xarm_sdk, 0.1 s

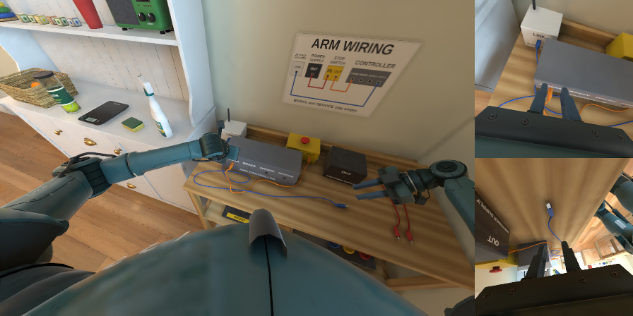R 445 -378 113, 5 70 -71, -100 7 0, 30. L 544 101 140, 62 -12 -77, -19 -98 0, 27. Base. Camera 107 11 611, 66 9 -75, 13 -99 0
right.set_servo_cartesian([444.7, -378.2, 112.6, 179.8, 44.4, -94.3])
right.set_gripper_position(233)
left.set_servo_cartesian([544.2, 101.2, 139.7, -180.0, -39.3, -11.0])
left.set_gripper_position(205)
base.move(0.0, 0.0, 0.0)

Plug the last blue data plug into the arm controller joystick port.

right.set_servo_cartesian([438.1, -395.2, 77.7, 180.0, 43.9, -93.2])
left.set_servo_cartesian([544.3, 101.1, 139.5, -180.1, -39.4, -11.0])
base.move(0.1, 0.0, 0.0)
